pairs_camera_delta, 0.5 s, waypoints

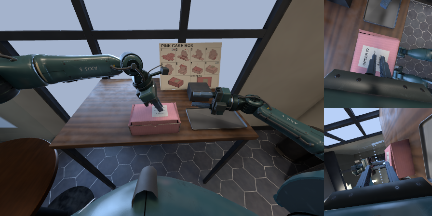R 145 -37 470, -97 -11 23, 6 76 65, 40. L -9 -4 466, 41 63 66, 8 69 -72, 12. Base. Head -6 42. Camera 1261, 0 -74 -67

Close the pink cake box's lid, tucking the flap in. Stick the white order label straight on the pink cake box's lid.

R: position x=+1 y=-1 z=+1 rotation rx=-0.1 ry=+0.0 rz=+0.1 | L: position x=+1 y=+32 z=+18 rotation rx=-0.2 ry=+0.1 rz=+0.0 grip=+8 | base forward=+0 left=+0 turn_left=+0.0
